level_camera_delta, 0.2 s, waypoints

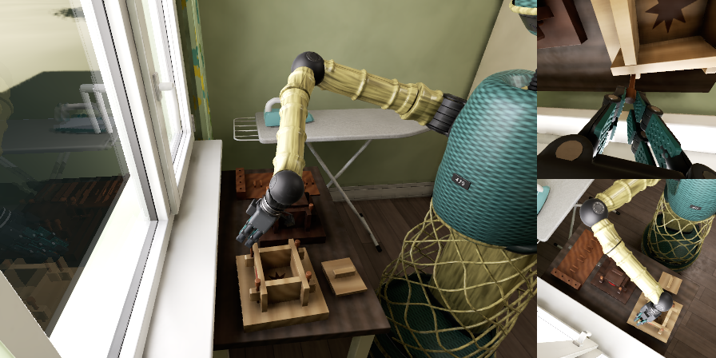R -58 645 666, -46 87 14, -29 1 -96, 15. Camera 1557, 0 55 83, 100 -1 0

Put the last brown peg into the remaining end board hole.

R501528500499500500485
